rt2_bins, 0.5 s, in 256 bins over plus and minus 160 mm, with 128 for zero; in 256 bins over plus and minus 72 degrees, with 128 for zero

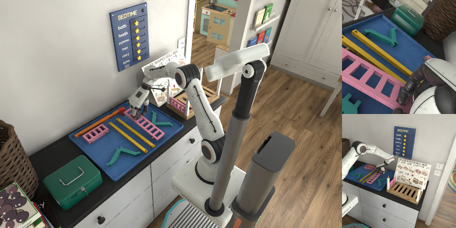R 649 -53 47, 1 0 -100, 1 100 0, 0, tips 24 53 154, 26 81 156, 9 64 89, -14 60 79, -31 59 73. Base. Camera -237 675 1086, 49 -57 -67, -75 -66 2

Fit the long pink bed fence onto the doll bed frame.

0 127 109 163 139 125 102 255 128 128 128 128 128 128 128 128 128 128 128 128 128 128 128 128 128 128
